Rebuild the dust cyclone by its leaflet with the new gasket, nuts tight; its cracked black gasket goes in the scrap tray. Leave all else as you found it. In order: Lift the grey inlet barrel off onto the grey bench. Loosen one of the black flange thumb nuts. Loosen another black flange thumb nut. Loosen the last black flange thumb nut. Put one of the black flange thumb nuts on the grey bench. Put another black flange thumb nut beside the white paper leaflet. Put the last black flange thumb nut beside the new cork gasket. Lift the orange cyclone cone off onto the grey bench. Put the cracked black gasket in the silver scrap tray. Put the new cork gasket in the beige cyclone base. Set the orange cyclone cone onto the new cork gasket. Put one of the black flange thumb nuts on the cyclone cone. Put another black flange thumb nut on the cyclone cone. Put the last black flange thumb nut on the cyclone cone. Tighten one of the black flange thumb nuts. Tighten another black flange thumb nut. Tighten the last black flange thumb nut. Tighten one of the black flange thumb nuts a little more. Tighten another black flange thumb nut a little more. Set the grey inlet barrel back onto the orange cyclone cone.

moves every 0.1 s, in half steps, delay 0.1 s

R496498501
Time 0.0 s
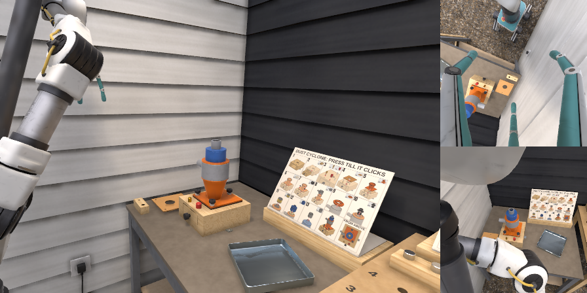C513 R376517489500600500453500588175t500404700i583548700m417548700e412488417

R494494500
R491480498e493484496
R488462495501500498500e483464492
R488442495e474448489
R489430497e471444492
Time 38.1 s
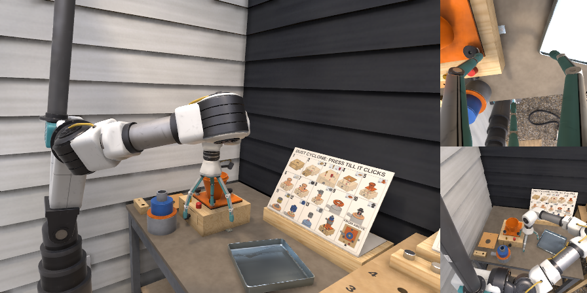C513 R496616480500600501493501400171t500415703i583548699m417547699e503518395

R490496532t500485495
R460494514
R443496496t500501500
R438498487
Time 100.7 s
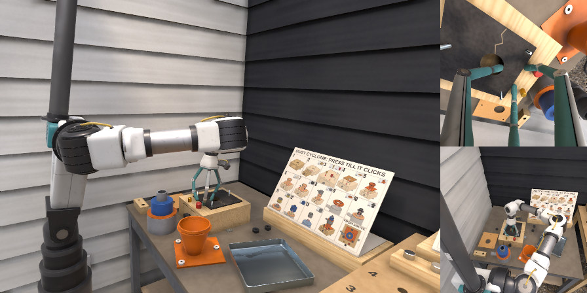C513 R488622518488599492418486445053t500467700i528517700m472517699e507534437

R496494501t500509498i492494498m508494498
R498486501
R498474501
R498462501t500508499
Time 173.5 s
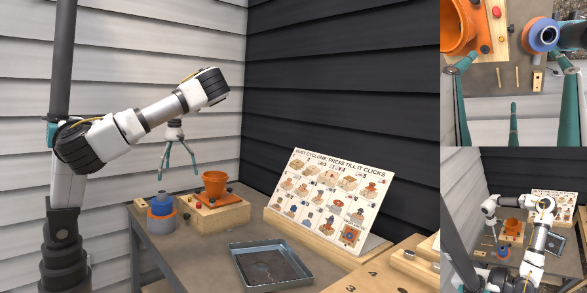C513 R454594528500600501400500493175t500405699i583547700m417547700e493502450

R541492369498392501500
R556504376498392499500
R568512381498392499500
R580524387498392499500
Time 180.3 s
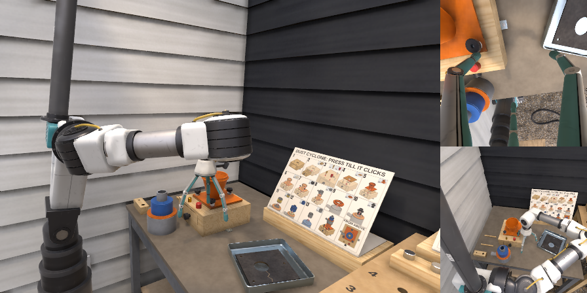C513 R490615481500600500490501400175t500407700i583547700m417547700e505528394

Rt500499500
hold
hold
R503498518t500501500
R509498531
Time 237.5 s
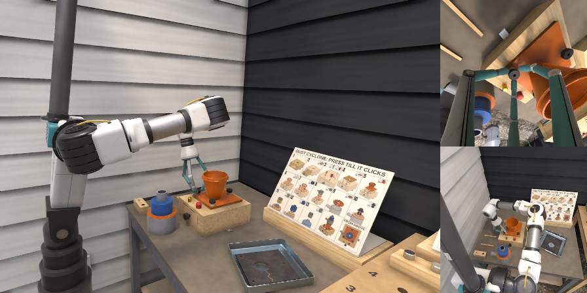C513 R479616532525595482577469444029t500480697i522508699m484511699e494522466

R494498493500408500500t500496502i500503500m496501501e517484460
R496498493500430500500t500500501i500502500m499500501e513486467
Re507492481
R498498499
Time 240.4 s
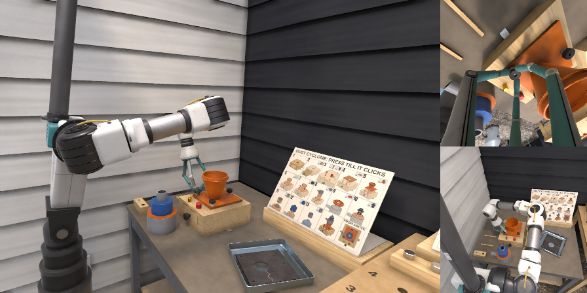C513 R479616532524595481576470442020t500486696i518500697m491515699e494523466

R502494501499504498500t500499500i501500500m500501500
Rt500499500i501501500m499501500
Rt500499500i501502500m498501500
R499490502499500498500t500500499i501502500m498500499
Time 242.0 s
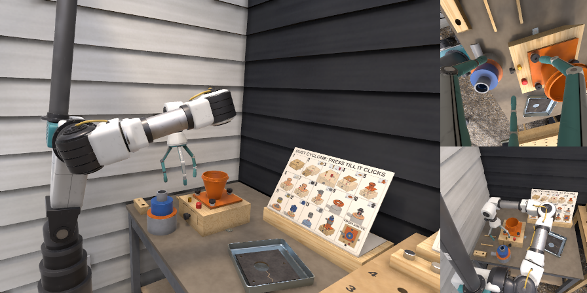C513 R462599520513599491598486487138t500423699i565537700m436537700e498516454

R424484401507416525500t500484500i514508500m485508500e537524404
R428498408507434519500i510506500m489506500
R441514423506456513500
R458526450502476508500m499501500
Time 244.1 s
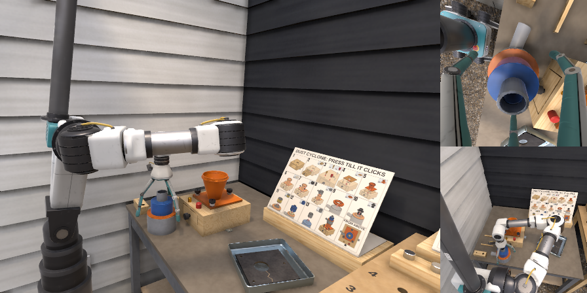C513 R446630501500600499593500536175t500405699i583548700m417548700e507538440

R498520501
hold
hold
hold
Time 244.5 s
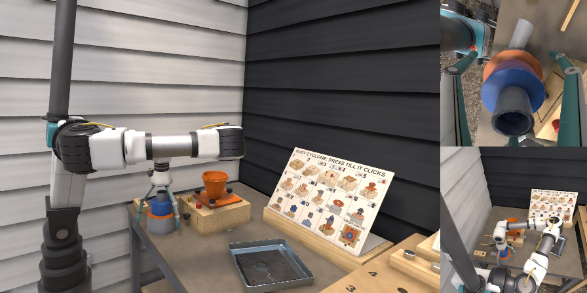C513 R446635501500600500593500536175t500405699i583548700m417548700e507541441

hold
R498500499500502500500t500506500i496497500m505498500
R496500499500504500500t500512500i491495500m509495500
Rt500512500i490495500m510494500
Rt500512500i491495500m509494500
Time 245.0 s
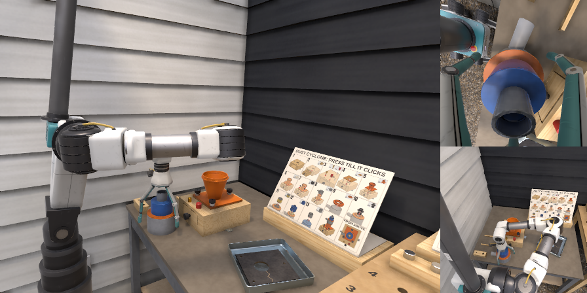C513 R446635501500600500594500535160t500414700i575543700m425544700e507541440

Rt500512500i491495500m509494500
Rt500512500i491495500m509495500
Rt500512500i491495500m509495500
Rt500512500i491494500m510495500
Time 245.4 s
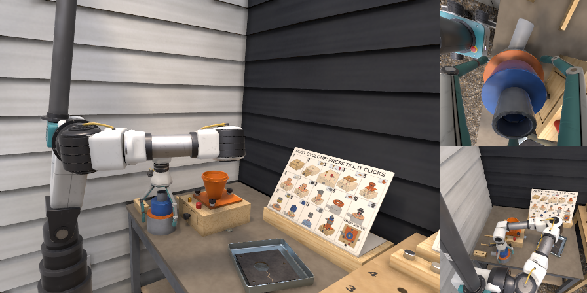C513 R446635501500600500594500534131t500430700i563537700m437536700e507541441

Rt500512500i491494500m510495500
Rt500499500i491494500m510495500
Rt500507500i492496500m508495500
R498496501t500525498i471483498m529482498
R498488501t500543494i451473492m549472492
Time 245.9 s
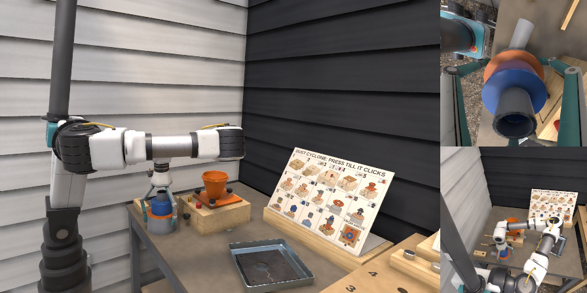C513 R446635501500600500594500535115t500437699i556532700m444532700e507541441

R498478501t500547493i444468488m556467488
R496458499t500544493i444466488m556465487
R494438500i444465488
R494410502e500448485
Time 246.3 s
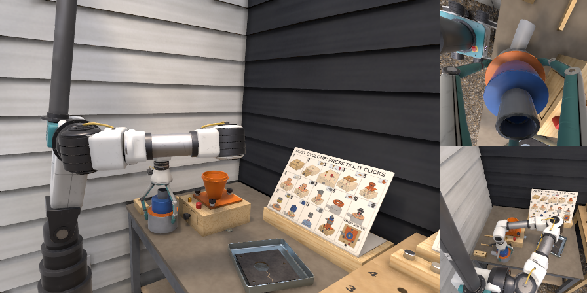C513 R446633501500600500594500535112t500441699i555533699m445533699e507540440

R499388504t500543494e497434482
R516372512e498430471
R535364521e498434463
R554362528i443467488m558467488e497438459
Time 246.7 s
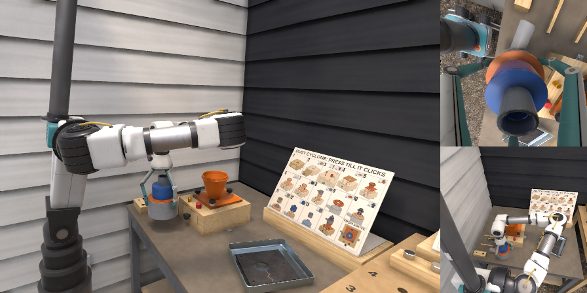C513 R447615502500600500594500535112t500442699i556532699m444532699e506531438

R566364533e495444462
R570366534e495448462
R575368537500498500500i442468488m558468487e492454473
R582376539e491456477
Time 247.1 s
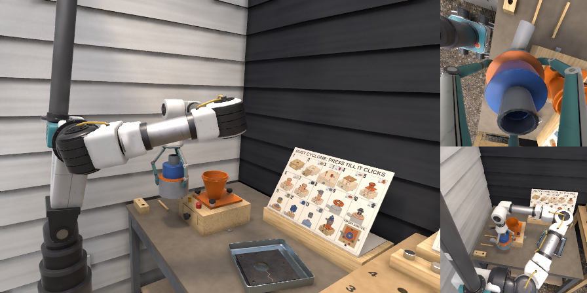C513 R458595507500600500594500535112t500442699i556532699m444532700e506522433

R592388544
R606416551
R619442557
R626468562m559469488
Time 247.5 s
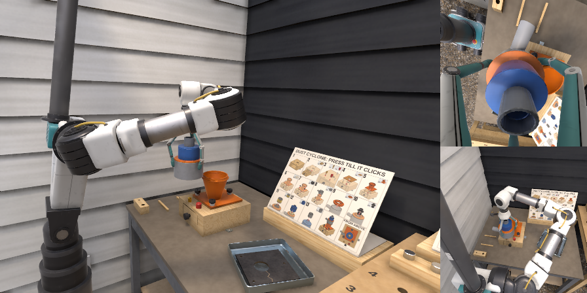C513 R473579514499600500594501535112t500442699i556532699m444532699e504516431

R626484562e497506526
R612496555
R592502546t500542494i442469488m559469487
R561512530
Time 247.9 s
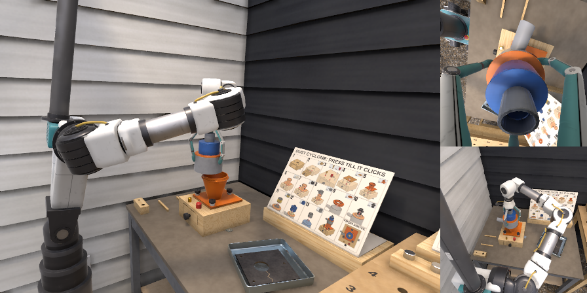C513 R490576522499600500594501535112t500442699i556532699m445533699e504516435

R532520518
R513520509
R503516503
R498510501
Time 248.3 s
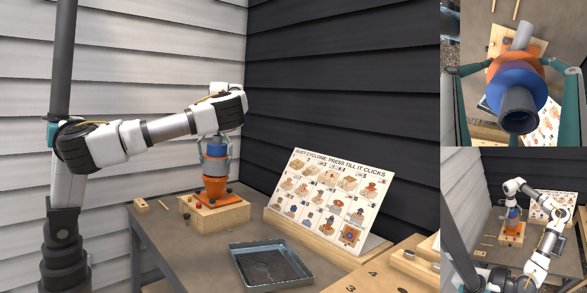C513 R499579526500600500594500535112t500442698i556533699m445533699e504518438

Ri442470488m559470487
hold
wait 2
R493496498
R489496497499502498500t500541494i441471488m558470488
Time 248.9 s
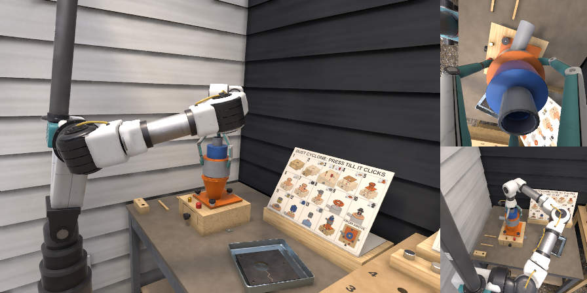C513 R499581526500600500594500535112t500442698i556533699m445533699e504519438

R489502497
R491508498
R496516499
R498520499
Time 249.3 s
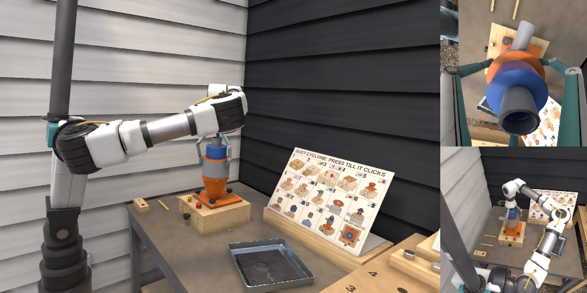C513 R498582525501600500594499535112t500443698i556534699m444533699e504519437

R498520501m559471488
R496518501
R496514501
R498518501500500500500
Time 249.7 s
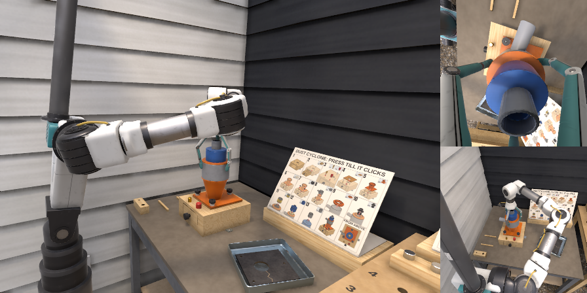C513 R498584525501600500594499535112t500443698i556534699m444533699e505521437

hold
R498516501
R498510501
R498504501i441471488m560472488
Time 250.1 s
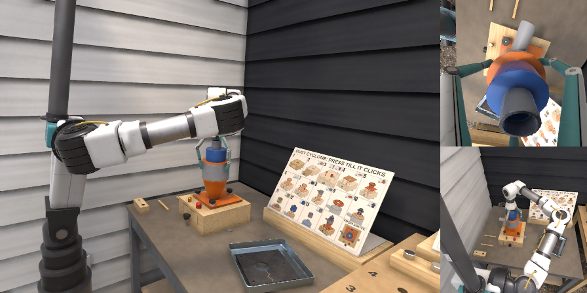C513 R498585525501600501594499535112t500443698i556534699m444534699e505521437

R498502501
R498500501
hold
hold
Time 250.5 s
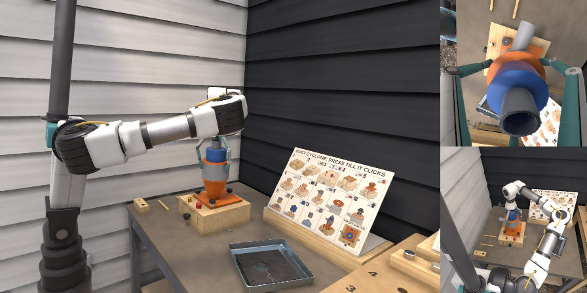C513 R498584525501600500594499535112t500443698i556534699m445534699e505521437

R498494501
R498490501
R498488501
Rt500539495
hold
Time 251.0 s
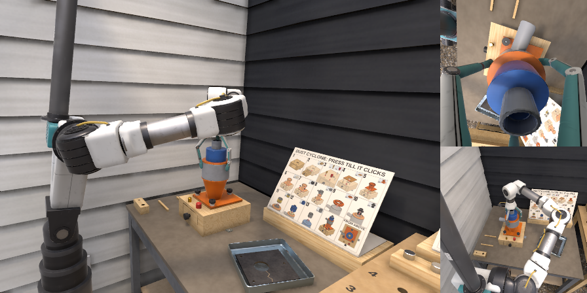C513 R498584525501600500594499535112t500444698i556534699m445534699e505521437

hold
hold
R496486501
R496478501
R496474501
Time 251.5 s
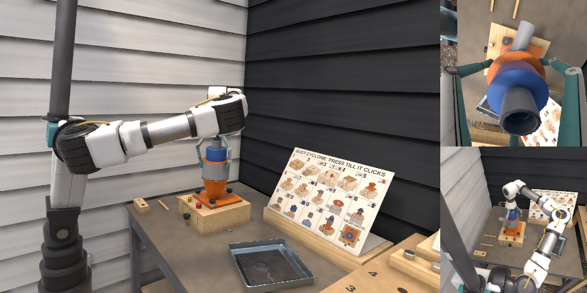C513 R498583525500600500594500535112t500443698i556534699m445534699e504520437

R498474501
hold
Rt500538495i440472488m560472487
hold
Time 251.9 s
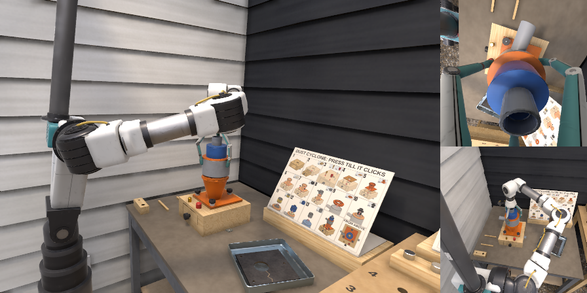C513 R498580525501600500594499534112t500444698i556534699m445535699e504519437

hold
R494498500500502500500
R491502498502504499500
R491510498
R494514500
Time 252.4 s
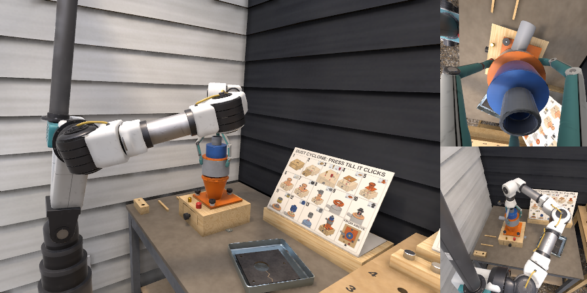C513 R498580525501600500594499533112t500444698i556535699m445535699e504519437

R496518501
R496518501
R496518501t500537496i440473488m560473488
R496514499
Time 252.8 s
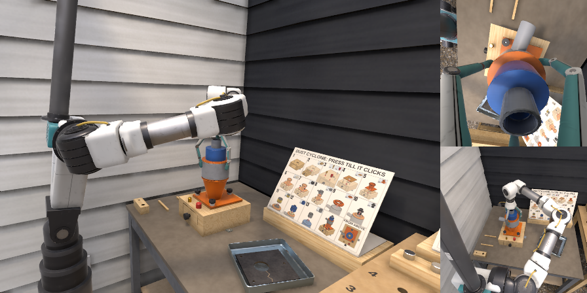C513 R497584525501600501594499533112t500444698i556535699m445535699e505520436

R496514499
R498514499
R498518501
R498520501
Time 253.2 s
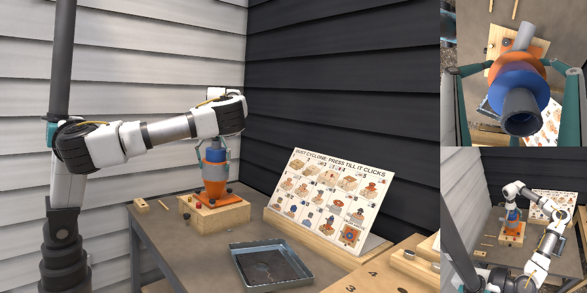C513 R497585525501600501594499533112t500445698i556536699m445536699e505521437

hold
R498518501
R498510501t500539494i443464489m556463489e501502498
R498504501e500498500
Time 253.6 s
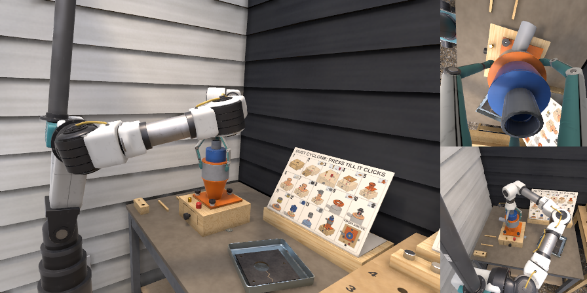C513 R497585525501600501594499533112t500445698i556536699m445536699e505521437

R498500501
R498500499
R496500499500500500500
Ri443466489m557466489
R496500499
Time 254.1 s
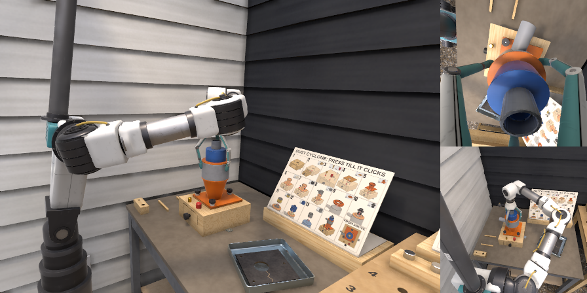C513 R497584525501600501594499533112t500444698i556534699m445535699e504520437

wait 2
R498494499
R498490499
R498488499
hold
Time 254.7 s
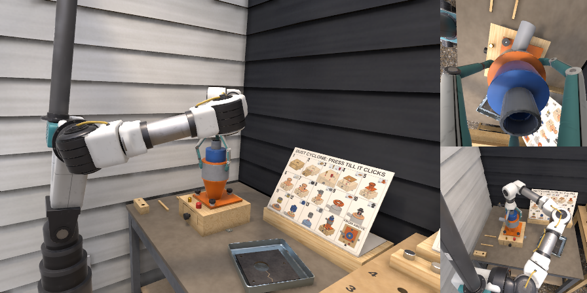C513 R497584525501600500594499533112t500444698i556534699m445535699e505520437

hold
R496494501
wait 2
R496488501
R496480501
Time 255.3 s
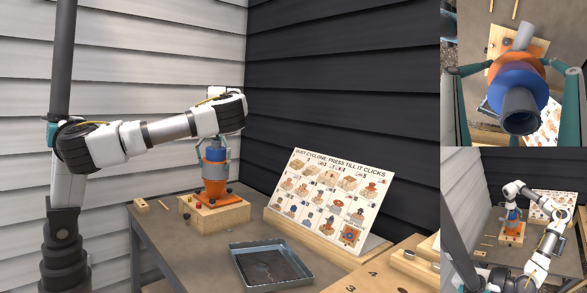C513 R497584525501600501594499533112t500444698i556534699m445535699e504520436

R496474501
R496476501
R498482501
Ri442467489m557467489
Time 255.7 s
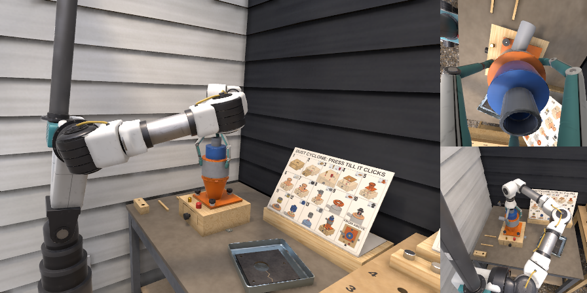C513 R497581525501600501594499533112t500444698i556534699m445535699e504519437

hold
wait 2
R496498499
R496502499
R496508499
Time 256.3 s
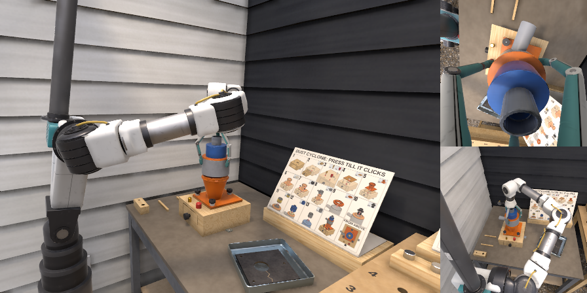C513 R498580525501600501594499533112t500444698i556535699m445535699e504518437

R496512499
R496518501
R496520501
R498520501
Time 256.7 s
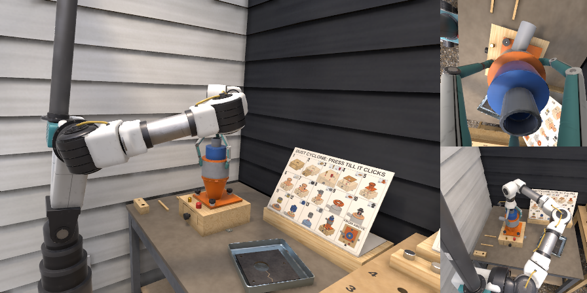C513 R497582525501600501594499533112t500444698i556535699m445535699e504520436

R498516499
R496514499t500540494m558468488
R496518499
R498520501
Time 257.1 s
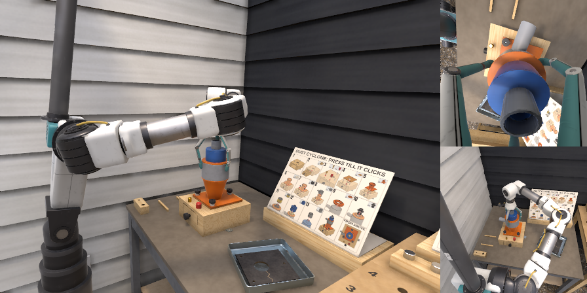C513 R497585525501600501594499533112t500445698i556535699m445535699e505521436

R498522501
R498522501
Ri443465489m556464489
R498512501
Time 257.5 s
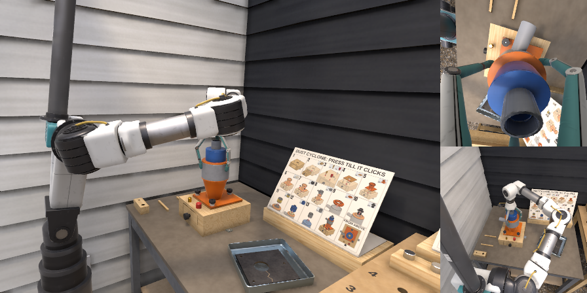C513 R497585525501600501594499533112t500445698i556535699m445535699e505521437

R498504501
R498500499
R498498499
hold
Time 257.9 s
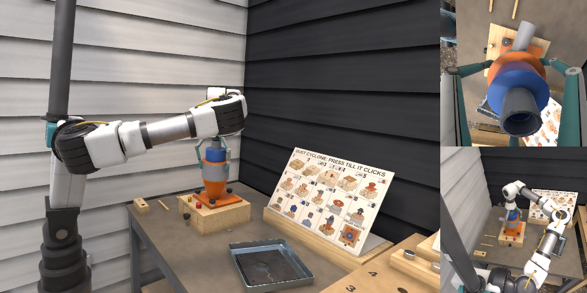C513 R497585525501600501594499533112t500444698i556535699m444535699e505521437

hold
hold
R496494499
R496490499
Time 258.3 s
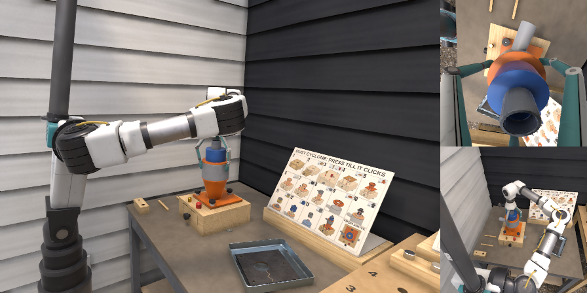C513 R497584525501600501594499533112t500444698i556534699m445534699e505521437

R496488499
hold
hold
hold
